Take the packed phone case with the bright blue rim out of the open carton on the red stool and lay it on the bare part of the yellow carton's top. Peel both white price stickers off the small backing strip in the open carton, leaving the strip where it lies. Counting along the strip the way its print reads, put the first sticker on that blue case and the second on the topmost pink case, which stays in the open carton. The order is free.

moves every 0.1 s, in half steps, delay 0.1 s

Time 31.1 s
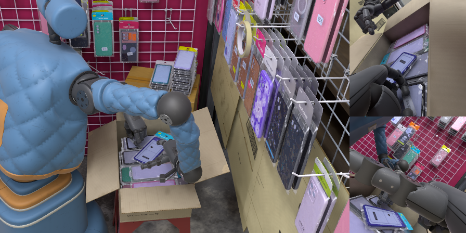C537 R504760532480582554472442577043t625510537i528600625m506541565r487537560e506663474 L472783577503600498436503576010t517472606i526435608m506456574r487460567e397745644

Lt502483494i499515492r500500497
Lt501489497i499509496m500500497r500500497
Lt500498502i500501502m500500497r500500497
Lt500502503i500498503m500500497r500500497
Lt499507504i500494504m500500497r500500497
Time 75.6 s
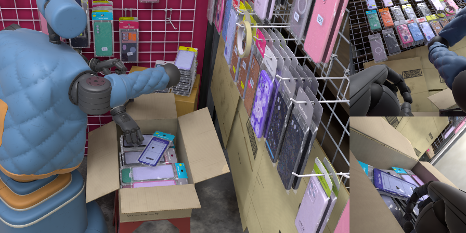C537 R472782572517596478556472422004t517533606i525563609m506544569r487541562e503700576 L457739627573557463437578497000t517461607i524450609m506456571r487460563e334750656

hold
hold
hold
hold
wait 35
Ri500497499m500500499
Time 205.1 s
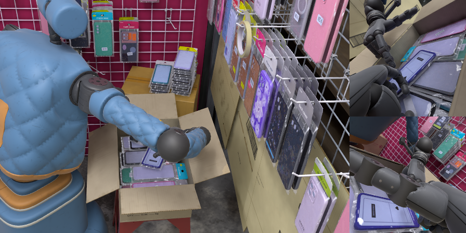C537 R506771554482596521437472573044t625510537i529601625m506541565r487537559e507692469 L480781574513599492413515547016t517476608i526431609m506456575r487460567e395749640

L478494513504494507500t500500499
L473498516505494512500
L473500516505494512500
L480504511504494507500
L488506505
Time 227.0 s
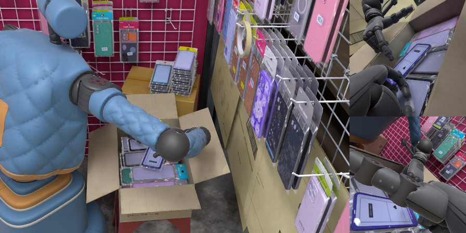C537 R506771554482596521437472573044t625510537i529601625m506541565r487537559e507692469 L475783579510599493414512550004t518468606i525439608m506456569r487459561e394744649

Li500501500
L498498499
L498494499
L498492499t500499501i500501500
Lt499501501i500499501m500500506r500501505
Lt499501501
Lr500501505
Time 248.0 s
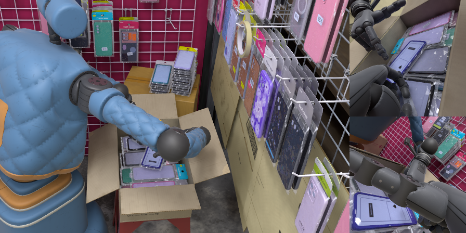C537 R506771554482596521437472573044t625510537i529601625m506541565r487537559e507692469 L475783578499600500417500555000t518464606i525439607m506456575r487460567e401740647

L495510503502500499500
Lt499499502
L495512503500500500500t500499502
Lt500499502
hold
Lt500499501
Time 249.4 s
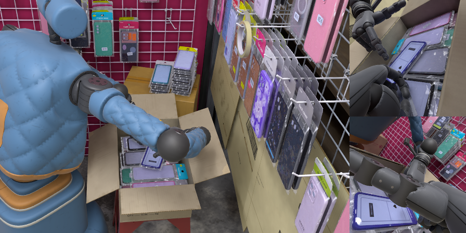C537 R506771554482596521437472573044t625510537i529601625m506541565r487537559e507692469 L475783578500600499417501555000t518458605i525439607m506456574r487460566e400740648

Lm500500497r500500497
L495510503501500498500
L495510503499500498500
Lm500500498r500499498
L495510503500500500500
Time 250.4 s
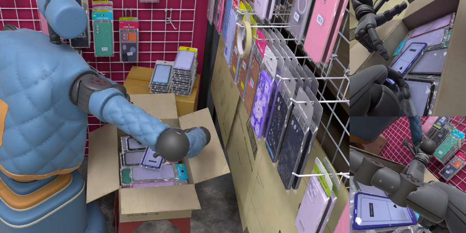C537 R506771554482596521437472573044t625510537i529601625m506541565r487537559e507692469 L475783579504600497417505555000t518458604i525440607m506456569r487459561e398741648

L495508503501500498500
L495508503499500498500
L496508501499500498500
L496508501
L496508501501500498500
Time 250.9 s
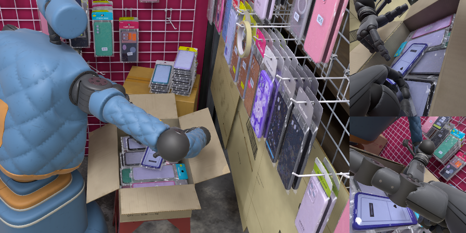C537 R506771554482596521437472573044t625510537i529601625m506541565r487537559e507692469 L475783579506600495417508555000t518457604i525440607m506456569r487459561e397742649

L496508501499500498500
hold
L496508501499500498500
hold
hold
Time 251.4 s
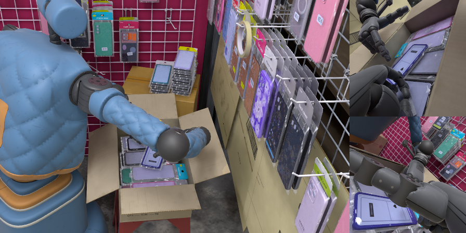C537 R506771554482596521437472573044t625510537i529601625m506541565r487537559e507692469 L475783579509599494417511555000t518457604i525440607m506456569r487459561e395743649

L498502501
L498496501
L498492501
L496488501
hold
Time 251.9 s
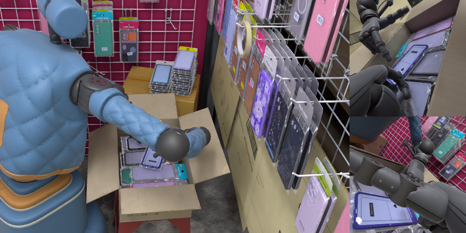C537 R506771554482596521437472573044t625510537i529601625m506541565r487537559e507692469 L475783579508599494417510555000t518459606i525440608m506456569r487459561e396743649

hold
Lt500501501i500501501m500500506r500501506
Lt500498501i500503501
Li500504501
Li500504501
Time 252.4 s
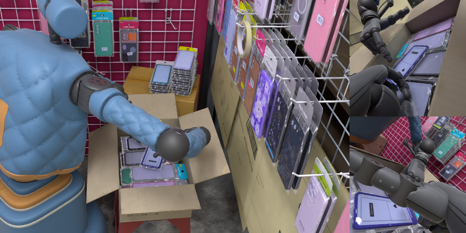C537 R506771554482596521437472573044t625510537i529601625m506541565r487537559e507692469 L474782579508599494417510555000t518459607i525442609m506456574r487460566e396742650

Lt499508500i500499500
L498496499503500505500t500514500i501492500
L496494499508500510500t499516502i501489500
Lt500510502
Lt500505500
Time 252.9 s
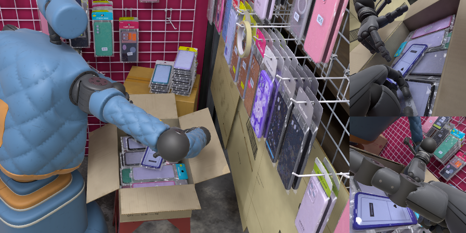C537 R506771554482596521437472573044t625510537i529601625m506541565r487537559e507692469 L474782579504600497417505555009t517472608i526436609m506456575r487460567e398741649

L499500502t500501499
hold
L498498499
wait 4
L498500499
L498504499
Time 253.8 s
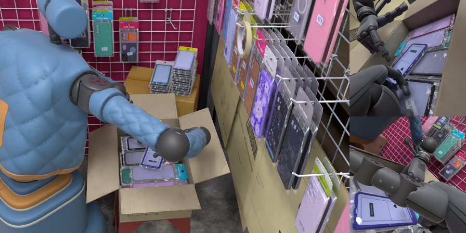C537 R506771554482596521437472573044t625510537i529601625m506541565r487537559e507692469 L474782579504600497417505555013t517474608i526433609m506456575r487460567e398741649

L498504499
L498504499
hold
hold
L498504499501500502500t500501501
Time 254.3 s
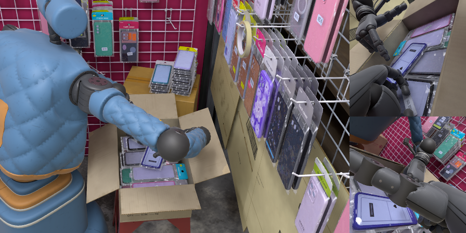C537 R506771554482596521437472573044t625510537i529601625m506541565r487537559e507692469 L474783579504600497417505555012t517473607i526433609m506456575r487460567e398741649

L498504499505500505500
L498504499504500507500
L498504499504500507500
L498506501505500505500
L498510501
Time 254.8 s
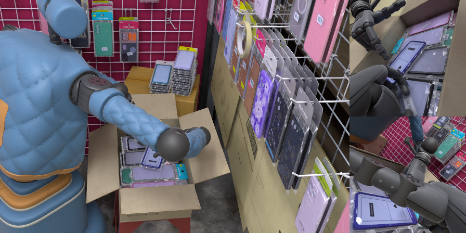C537 R506771554482596521437472573044t625510537i529601625m506541565r487537559e507692469 L474783579499600501417498555013t517474607i526434609m506456575r487460567e401740648

L495514503503500503500
L495516503t500501501
L495518503503498503500
L493520502t500501502
L493520504503500503500
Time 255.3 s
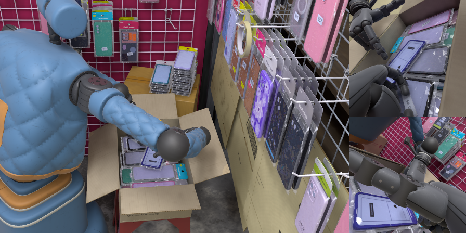C537 R506771554482596521437472573044t625510537i529601625m506541565r487537559e507692469 L474783579498600502416497555012t517474607i526434607m506456575r487460567e402740647

Li500499503
Li500498503
Lt500502503
Li500498504
hold
Li500497504
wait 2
Li500496504
hold
Lt500499502i500500503
Lt500499500i500500501
Lt500496499i500503499m500500498r500500498
Lm500500497r500500497
hold
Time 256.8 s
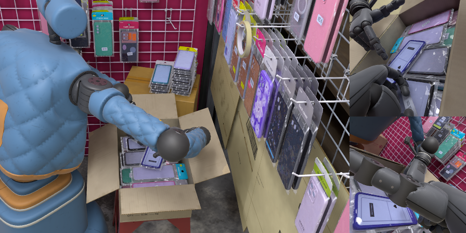C537 R506771554482596521437472573044t625510537i529601625m506541565r487537559e507692469 L475783578497600502417497555010t518473607i526436607m506456574r487460567e402740647

Lm500500497r500500497
Lt500500501i500500502m500500497r500500497
hold
Lt500500501i500500502m500500497r500500497
hold
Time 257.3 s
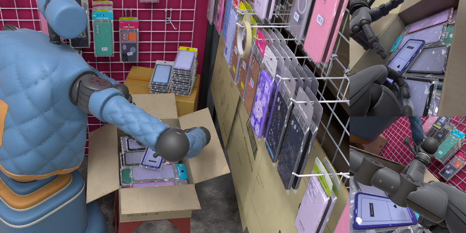C537 R506771554482596521437472573044t625510537i529601625m506541565r487537559e507692469 L474784579497600502417497555003t518468605i525441605m506456568r487459561e402740647

Lt500499501i500500502m500500497r500499498
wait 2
Lt500500502m500500499r500499499
hold
Lt499501502i500498503m500500501r500500501
Li500497503m500500502r500501502
Lt499502502m500500503r500501503
Lm500500504r500501503
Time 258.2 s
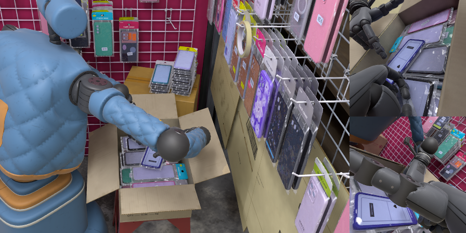C537 R506771554482596521437472573044t625510537i529601625m506541565r487537559e507692469 L474784579497600502417497555001t518466605i525442606m506456567r487459560e402740647

L495510505r500501503
L495504505m500500503
L495496503500500500500t499503502m500500502r500500502
L495490503497500495500i500497503m500500502
L496492501m500500502r500500502
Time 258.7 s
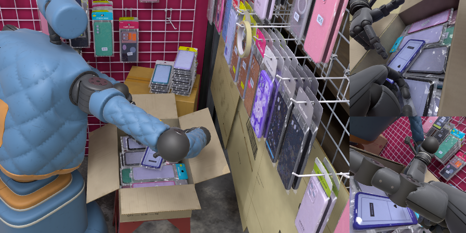C537 R506771554482596521437472573044t625510537i529601625m506541565r487537559e507692469 L474783579497600502417497555003t518468606i525440607m506456572r487460564e401739647

Lt500501501i500498501m500500503r500500503
L498496499
hold
L498496499499498498500t500502500i500498500
L496496501495498495500t500507500i501493500
L493494504494500492500e484504514
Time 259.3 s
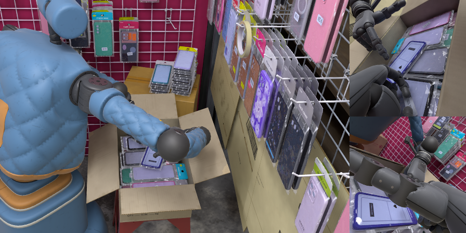C537 R506771554482596521437472573044t625510537i529601625m506541565r487537559e507692469 L474782579500600500416500554007t517470607i525437609m506456575r487460567e399741648

L493494502496500493500
Li500499500
hold
L500500500
hold
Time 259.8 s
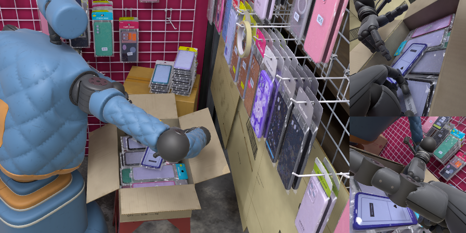C537 R506771554482596521437472573044t625510537i529601625m506541565r487537559e507692469 L473782580504600498416504554016t517476608i526431609m506456575r487460567e398741650

hold
hold
L498500499
L500502500
L500504500
L498504499
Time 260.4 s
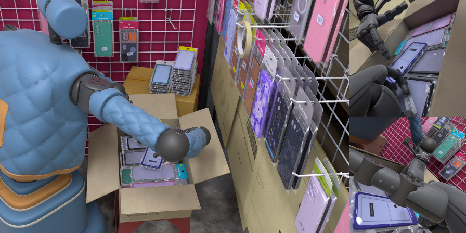C537 R506771554482596521437472573044t625510537i529601625m506541565r487537559e507692469 L474783580504600498416504554016t517476607i526431609m506456575r487460567e398741649

hold
hold
L498502499501500502500
L498504499t500501501
L498504499503500505500
L498504499503500505500
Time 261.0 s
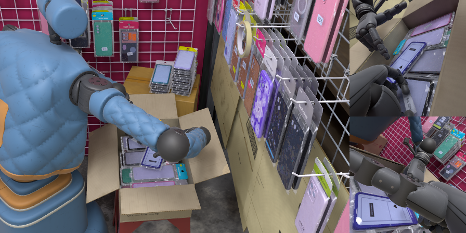C537 R506771554482596521437472573044t625510537i529601625m506541565r487537559e507692469 L474783579503600498416503554015t517476607i526431609m506456575r487460567e398741649

L498504499503500503500
L498506501503500503500t500501501
hold
L496508501t500501502i500499501
hold
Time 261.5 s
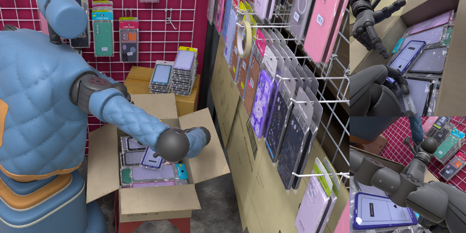C537 R506771554482596521437472573044t625510537i529601625m506541565r487537559e507692469 L474783579500600500416500555016t517476607i526432608m506456575r487460567e400740648

Li500498501
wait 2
Lt500496501i500504501
L497508503500498500500t500496500
Li500505500
L495508503t500497500i500499500
hold
L495508503500500500500
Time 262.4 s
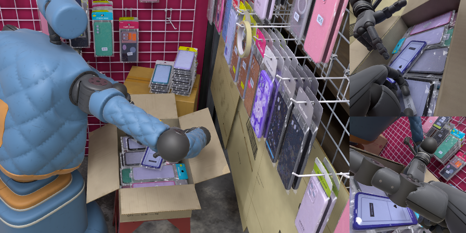C537 R506771554482596521437472573044t625510537i529601625m506541565r487537559e507692469 L474783579500600500416500554010t517472607i526434609m506456575r487460567e400740648

Lt500499501
Lt500499501
hold
L496506501501500498500t500498501
hold
hold
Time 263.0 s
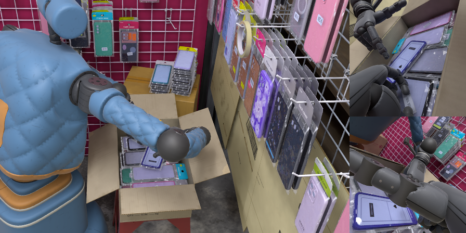C537 R506771554482596521437472573044t625510537i529601625m506541565r487537559e507692469 L474783579501600499416501554009t518470607i526432608m506456575r487460567e399741648

hold
L496508501500500500500
hold
Lt500502500i500501500r500500499
L498508501500500500500t500501500i500502499m500500497r500500497
hold
L495506503i500502500m500500497r500500497
L495506503500500500500m500500497r500500497
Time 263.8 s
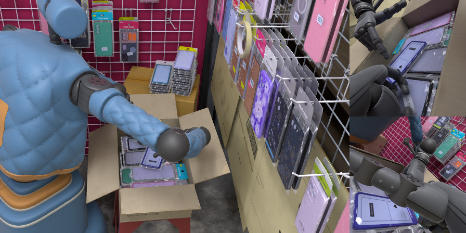C537 R506771554482596521437472573044t625510537i529601625m506541565r487537559e507692469 L474783579502600499416502554009t518470606i526432608m506456572r487459564e399741649

hold
hold
hold
L495506503500500500500
hold
L493506502
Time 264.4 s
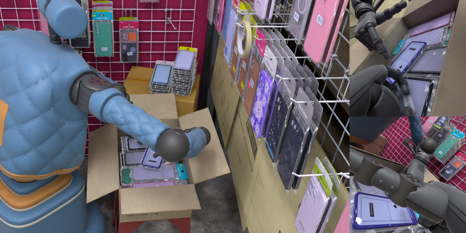C537 R506771554482596521437472573044t625510537i529601625m506541565r487537559e507692469 L474783579502600498416503555009t518470606i526432608m506456570r487459562e398741649

L493506504
hold
L495506503500498500500
L495506503
L495506505501500498500
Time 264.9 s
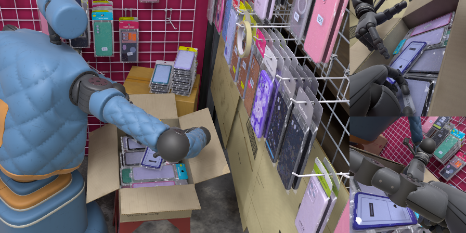C537 R506771554482596521437472573044t625510537i529601625m506541565r487537559e507692469 L473783579502600498416503554009t517470606i526432608m506456570r487459562e398741649

hold
L495506505
hold
L495506503
hold
L495506503
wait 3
L495506503500500500500
hold
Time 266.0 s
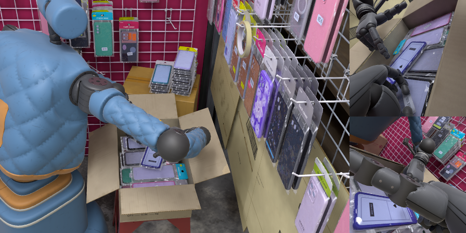C537 R506771554482596521437472573044t625510537i529601625m506541565r487537559e507692469 L473783580503600498416504554009t517470606i526432609m506456570r487459562e397742650

hold
hold
L495506503499500498500
hold
hold
hold
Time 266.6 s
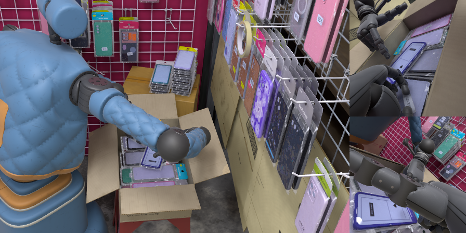C537 R506771554482596521437472573044t625510537i529601625m506541565r487537559e507692469 L473783580505600497416506554009t517470606i526432609m506456570r487459562e396742650

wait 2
L498504501499500498500
hold
Lm500500499
L495506503
hold
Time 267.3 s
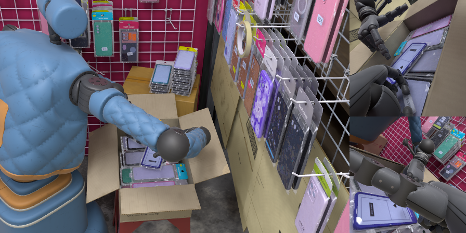C537 R506771554482596521437472573044t625510537i529601625m506541565r487537559e507692469 L473783580506600496416507555009t518470606i526432609m506456569r487459562e396742650

L495506503501498498500
hold
L498504501498500499500
hold
hold
